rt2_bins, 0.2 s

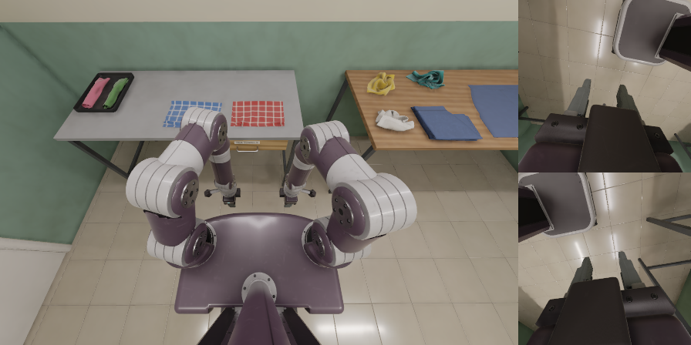R 283 -136 803, 1 0 -100, 100 0 1, 50. L 282 128 803, 1 0 -100, -100 0 -1, 50. Base. Head 0 62. Camera 6 0 1611, 47 0 -88, 0 -100 0

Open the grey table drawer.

0 129 128 135 128 128 124 120 143 126 124 128 103 128 128 128 128 128 128 128
